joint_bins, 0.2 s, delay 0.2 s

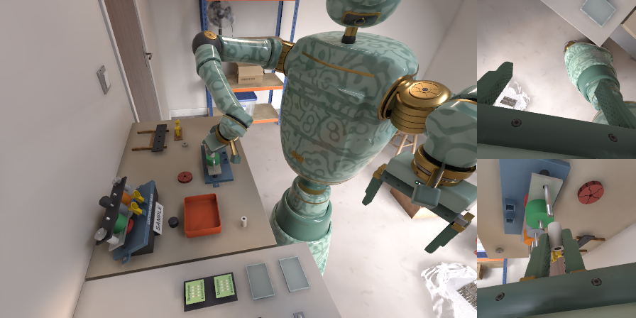R joints 108 12 -118 104 132 -121 30, 420 -147 1043, 9 -57 -81, 99 16 1, 17. L joints 72 87 -44 130 158 -140 99, 301 380 1175, 0 0 -100, 0 -100 0, 110. Torso joints 400. Base. Camera 695 433 1528, -43 -65 -63, -84 54 2

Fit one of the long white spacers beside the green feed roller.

128 128 128 128 127 128 128 23 128 128 128 128 128 128 128 255 128 128 128 128
